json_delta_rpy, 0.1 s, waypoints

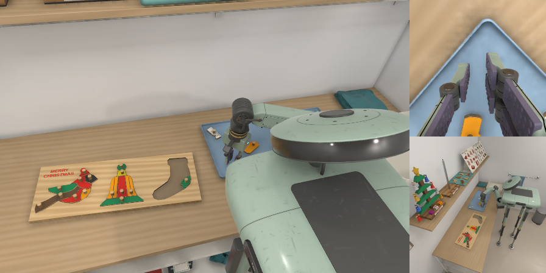R 511 14 71, 1 1 -100, 74 67 1, 19. Base. Camera -183 368 976, 66 -22 -72, -26 -96 6

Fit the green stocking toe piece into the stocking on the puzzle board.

{"arm": {"position": {"x": 10.6, "y": -86.5, "z": 1.6}, "rotation": {"roll": -0.5, "pitch": 0.1, "yaw": 3.0}}, "base": {"forward": 0.0, "left": 0.3, "turn_left": 0.0}}
